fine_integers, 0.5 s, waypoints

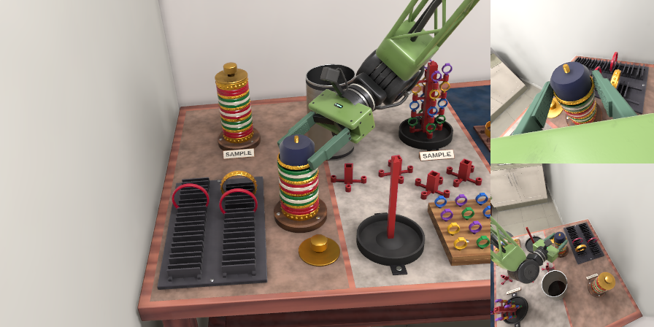R 926 -43 990, 22 93 -28, 97 -23 0, 68. Base. Camera 464 584 1515, 56 -60 -57, -77 -63 -10
92632,-4343,98981,-16058,-12756,-12079,6848,0,0,0

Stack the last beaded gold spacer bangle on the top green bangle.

92571,-4413,98916,-16055,-12755,-12079,8361,10,14,-1
